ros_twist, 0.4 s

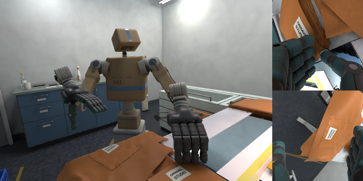R 583 -75 922, 23 52 -82, 1 84 54, 156, tips 0 -96 181, 43 93 184, 14 93 184, -14 93 184, -43 93 184. L 739 409 855, 66 9 -74, -74 -10 -67, 13, tips 0 21 180, 43 -18 183, 14 -18 183, -14 -18 183, -43 -18 183. Camera 1224 328 1202, -96 -20 -21, -19 98 -5

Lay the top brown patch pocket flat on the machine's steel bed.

right_twist: {linear: {x: 0.000, y: 0.000, z: 0.000}, angular: {x: 0.00, y: 0.00, z: 0.00}}
right_gripper: {position: 0.156}
right_thumb: {thumb_x: 0.000, thumb_y: 0.000, thumb_z: 0.000}
right_index: {index_x: 0.000, index_y: 0.000, index_z: 0.000}
right_middle: {middle_x: 0.000, middle_y: 0.000, middle_z: 0.000}
right_ring: {ring_x: 0.000, ring_y: 0.000, ring_z: 0.000}
right_little: {little_x: 0.000, little_y: 0.000, little_z: 0.000}
left_twist: {linear: {x: -0.007, y: 0.000, z: 0.006}, angular: {x: 0.00, y: 0.00, z: 0.00}}
left_gripper: {position: 0.001}
left_thumb: {thumb_x: 0.000, thumb_y: -0.009, thumb_z: 0.000}
left_index: {index_x: 0.000, index_y: 0.008, index_z: 0.000}
left_middle: {middle_x: 0.000, middle_y: 0.008, middle_z: 0.000}
left_ring: {ring_x: 0.000, ring_y: 0.008, ring_z: 0.000}
left_little: {little_x: 0.000, little_y: 0.008, little_z: 0.000}
